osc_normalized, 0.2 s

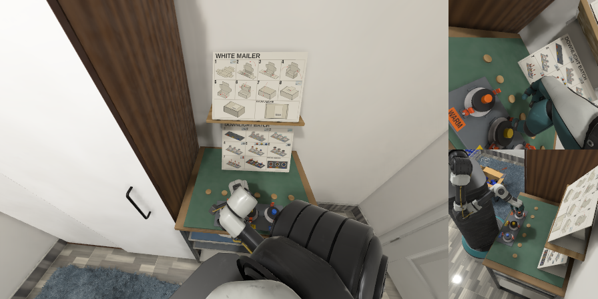R 261 -362 140, -7 -25 -97, 88 -47 6, 28, tips 15 17 124, 15 77 125, 6 43 74, -10 40 66, -22 39 60. Base. Head -43 42. Camera 38 -81 754, 55 -50 -67, -68 -73 -2

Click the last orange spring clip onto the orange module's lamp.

done
